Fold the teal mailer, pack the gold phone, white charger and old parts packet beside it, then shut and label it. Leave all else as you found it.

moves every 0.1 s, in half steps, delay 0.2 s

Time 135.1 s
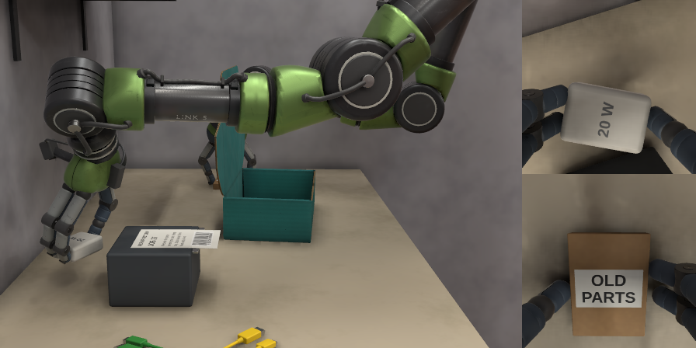C513 R481586606501599514600499502058t500463646i512537647m488539647e583541581 L435575464471595512538500593057t500535645i512462646m488460646e530516455

hold
Ri500499499
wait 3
Rt500502500m500499500
Rt500505499i500497500m500496500
Rt500508499i500494500m500494500
Rm500493500
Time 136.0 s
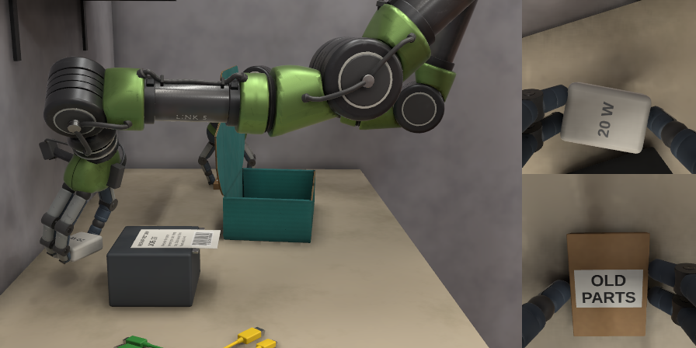C513 R481586606501599514600499502058t500462646i512537646m488537646e583541581 L435575464471595512538500593057t500535645i512462646m488460646e530516455

Rt500507499i500492499m500492499
Ri500491499m500491499
R500496500
R500488500
R500470500t500507499m500493500
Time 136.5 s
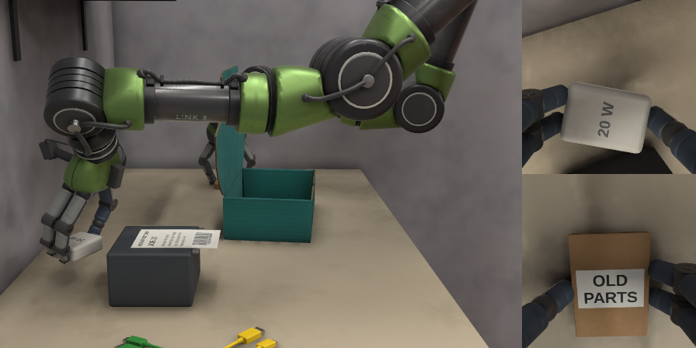C513 R481586606501599514600499502054t500465645i512537646m488536646e583541581 L435575464471595512538500593057t500535645i512462646m488460646e530516455

R502454500
R502440500
R504436500
R504452502
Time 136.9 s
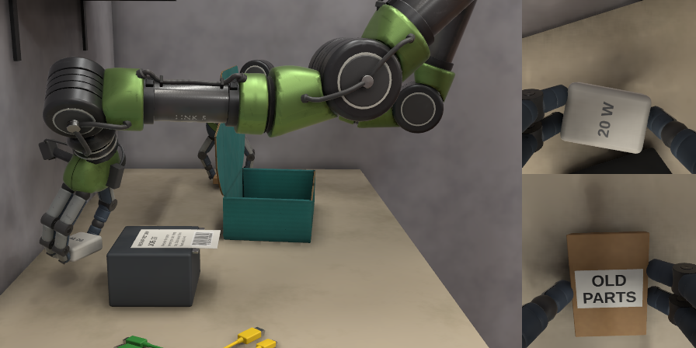C513 R481582606500599514600500502053t500465645i512536647m488535647e583541581 L435575464471595511538500593057t500535645i512462646m488460646e530516455

R502472502
hold
hold
hold
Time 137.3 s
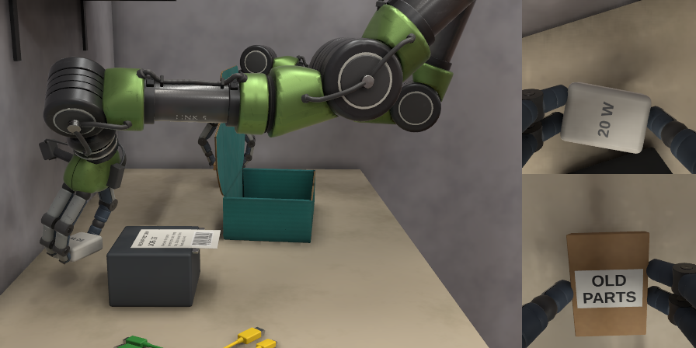C513 R481575606500599514600500502053t500465645i512536647m488535647e581541581 L435575464471595512538500593057t500535645i512462646m488460646e530516455

hold
R502494500 L502494500
R502484500e498486500 L502484500e494480500
R502470500e500470500 L502468500e494464500
R502452500e498454500 L502450500e496450500
R504438500e496446500 L504436500e496444500
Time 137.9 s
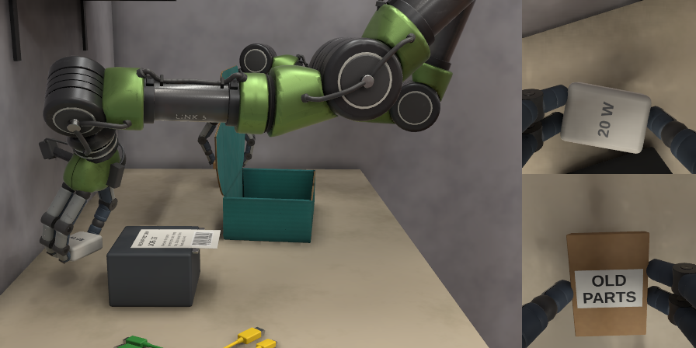C513 R481574606500599514600500502053t500465645i512536647m488535647e581540582 L435574464471595512538500593057t500535645i512462646m488460646e530516455

R504432500e496444500 L504432500e496440500
R502436500e496442500 L504436500e496440500
R502438500e496442500 L502438500e496438500
R502442500e496442500 L502440502e496438500
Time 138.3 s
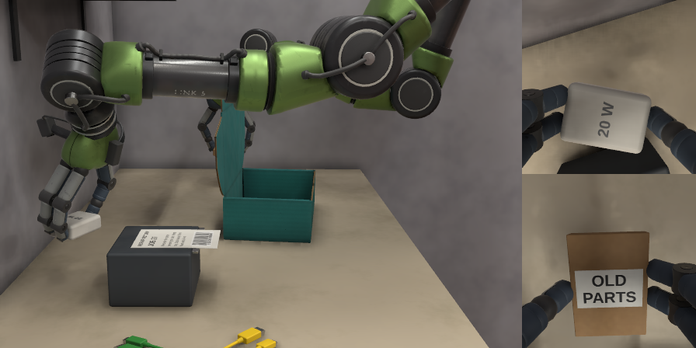C513 R481565606500599514600500502053t500465645i512536647m488535647e581533582 L435566464471595511538500593057t500535645i512462646m488460646e530508455

R502442500e498442500 L502440502e496438500
R502442500e498442500 L502440502e496438500
R502442500e498442500 L502442500e496438500
R502444500e498442500 L502442500e496438500
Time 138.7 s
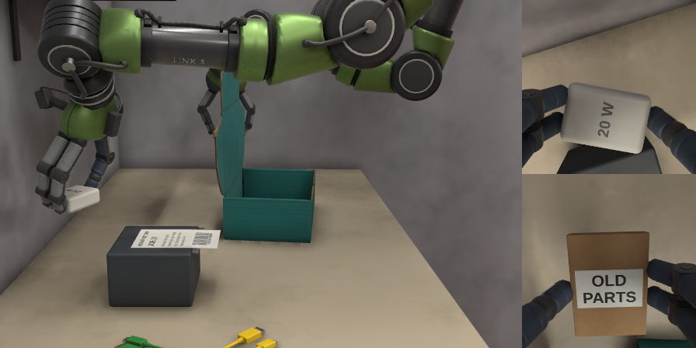C513 R481556606500599514600500502053t500465645i512536647m488535647e581524582 L435556464471595512538500593057t500535645i512462646m488460646e530499455

R502450500e500442500 L504450500e496438500
R502464500e500452500 L504462500e494446500
hold
hold
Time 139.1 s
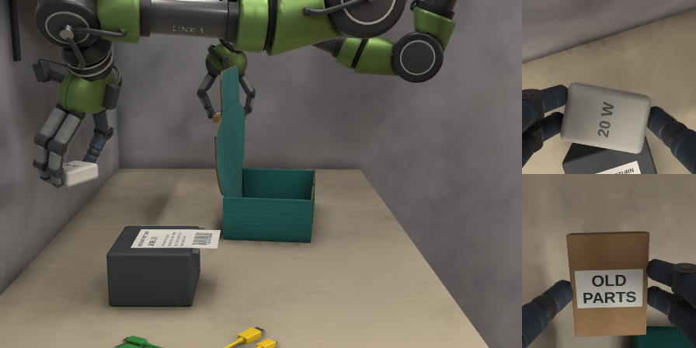C513 R481547606500599514600500502053t500465645i512536647m488535647e581515582 L435547464471595511538500593057t500535645i512462646m488460646e530490455

hold
hold
hold
hold
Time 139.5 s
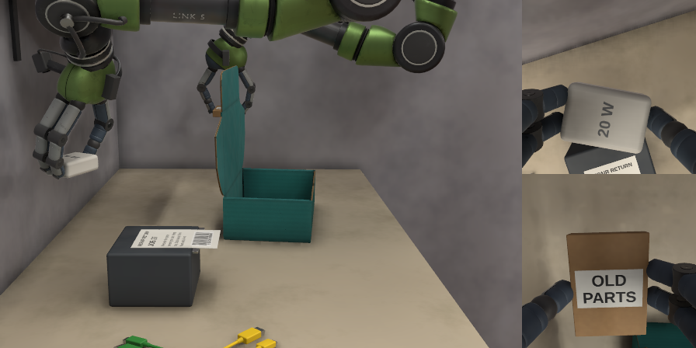C513 R481545606500599514600500502053t500465645i512536647m488535647e581511581 L435545464471595512538500593057t500535645i512462646m488460646e530486455

L526498507500498500500
L554502512
L587506521502496500500
L611506527502494500500
L631506534502492500500
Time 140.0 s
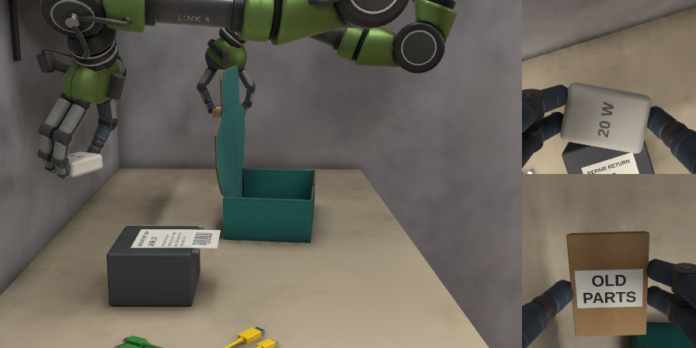C513 R481545606500599514600500502053t500465645i512536647m488535647e581511581 L438545464471595511537500593057t500535645i512462646m488460646e533489456

L639506538500492500500
L643506544500490500500
L641506548500488500500
L638506556500486500500
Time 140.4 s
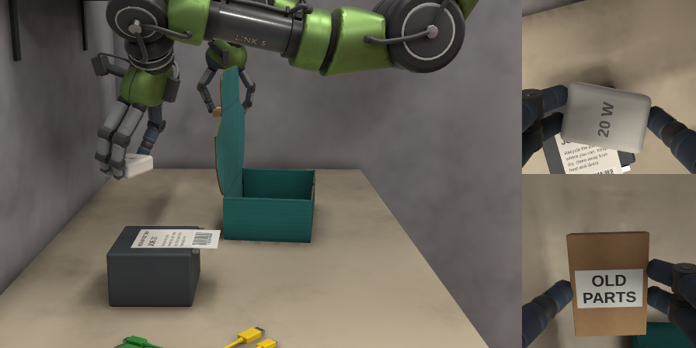C513 R481545606500599514600500502053t500465645i512536647m488535647e581511581 L456547469470595511534500594057t500535645i512462646m488460646e552503459

L634506566500486500500
L626506578500484500500
L615508592500484500500
L601510605500484500500
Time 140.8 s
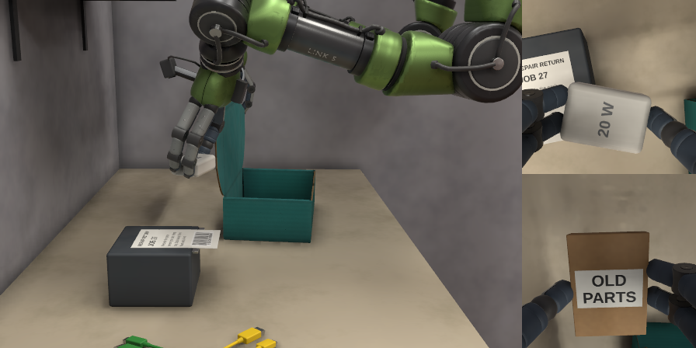C513 R481545606500599514600500502053t500465645i512536647m488535647e581511581 L478548478469595508527500596057t500535645i512462646m488460646e575512464

L586512619500484500500
L572516626502484500500
L560522632502484500500
L550532634502486500500
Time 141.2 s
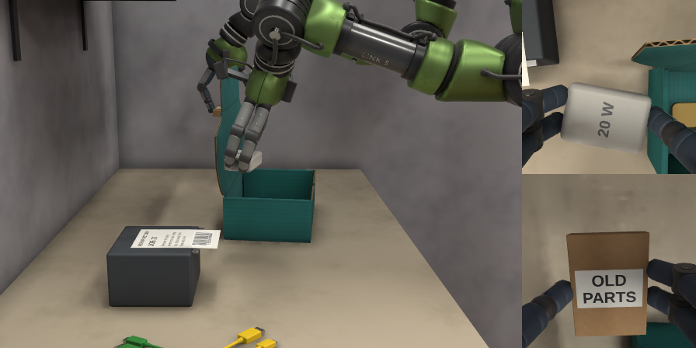C513 R481545606500599514600500502053t500465645i512536647m488535647e581511581 L495550494469595505518501598057t500535645i512462646m488460646e593515466

L540540633502486500500
L530554617504488500500
L523566597504492498500
L514580562502494498500
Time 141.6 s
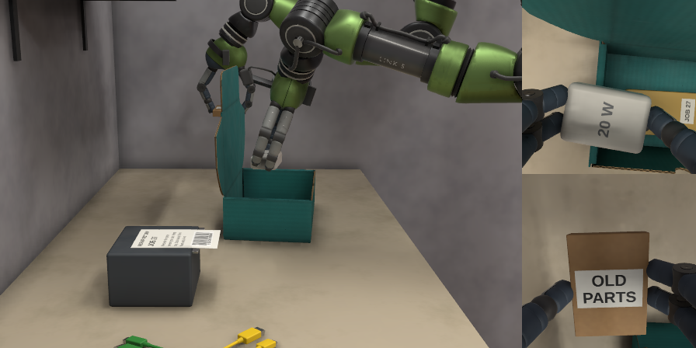C513 R481545606500599514600500502053t500465645i512536647m488535647e581511581 L503554515469595502509501600057t500535645i512462646m488460646e599515465

L507588532
L504588512
L502584502
L502570500
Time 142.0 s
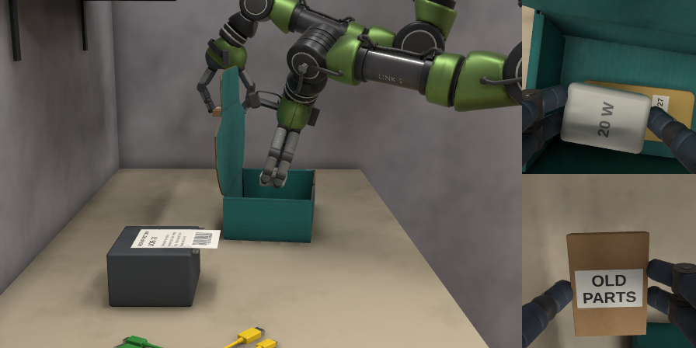C513 R481545606500599514600500502053t500465645i512536647m488535647e581511581 L506566528470595501505500600057t500535645i512462646m488460646e597515466

L502554498
L502538498
L502526498
L502516498
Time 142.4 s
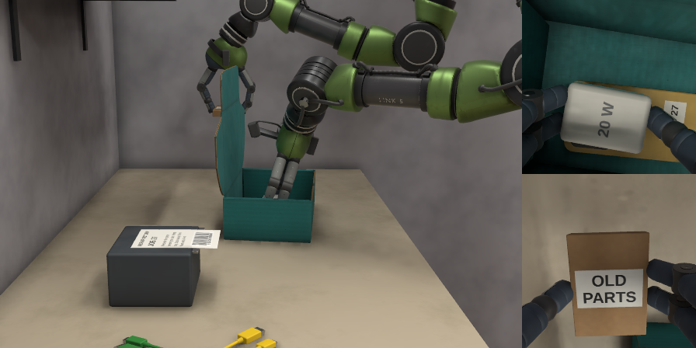C513 R481545606500599514600500502053t500465645i512536647m488535647e581511581 L506578528470595501505500600057t500535645i512462646m488460646e596515466

L502510498t500488498i500512498m500511499
Lt500496500i500504500m500504500
L502502500t500501500i500499500m500499500
Lt500502500i500498500m500498500
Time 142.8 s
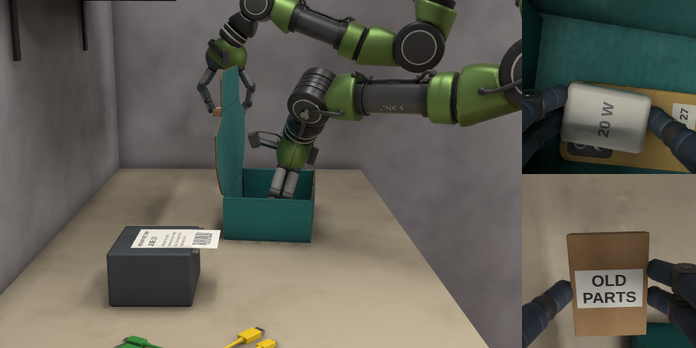C513 R481545606500599514600500502053t500465645i512536647m488535647e581511581 L506582528470595502505500600057t500535645i512462646m488460646e596515467

Lt500503500i500497500m500496500
Lt500504500i500496500m500496500
Lt500507500i500495500m500495500
Li500497500m500499500
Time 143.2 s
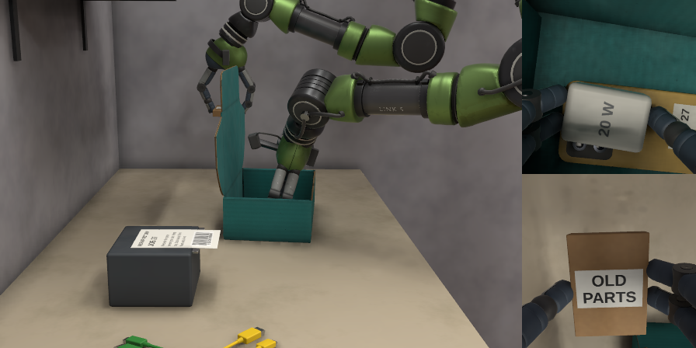C513 R481545606500599514600500502053t500465645i512536647m488535647e581511581 L506583528469595502505500600062t500538645i512460647m488458646e596515467

Li500498500
hold
L502498498
L502490498
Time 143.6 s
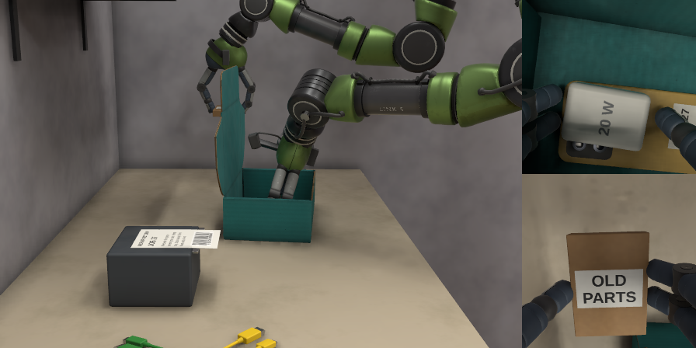C513 R481545606500599514600500502053t500465645i512536647m488535647e581511581 L506583528469595502505500600072t500545645i512456647m488455646e596515467

L502478498
L502456498
L500432500
L502412500
L502402500
